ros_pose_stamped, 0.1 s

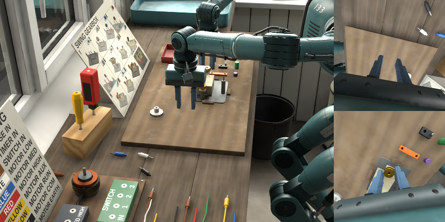R 470 -56 81, 0 0 -100, -78 -62 0, 31. L 491 305 143, -1 0 -100, 100 0 -1, 32. Base. Camera 288 1635 973, 16 -83 -54, -98 -18 -2
right_pose: {position: {x: 0.4696, y: -0.0558, z: 0.0808}, orientation: {x: -0.901, y: 0.434, z: -0.002, w: 0.001}}
right_gripper: {position: 0.0312}
left_pose: {position: {x: 0.4910, y: 0.3046, z: 0.1429}, orientation: {x: -0.708, y: -0.706, z: 0.003, w: 0.006}}
left_gripper: {position: 0.0320}
base: {forward: 0.0000, left: 0.0000, turn_left: 0.000}

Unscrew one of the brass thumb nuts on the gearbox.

right_pose: {position: {x: 0.4696, y: -0.0558, z: 0.0808}, orientation: {x: -0.764, y: 0.646, z: 0.002, w: 0.001}}
left_pose: {position: {x: 0.4910, y: 0.3046, z: 0.1431}, orientation: {x: -0.708, y: -0.706, z: 0.003, w: 0.006}}
base: {forward: -0.0001, left: 0.0001, turn_left: 0.000}
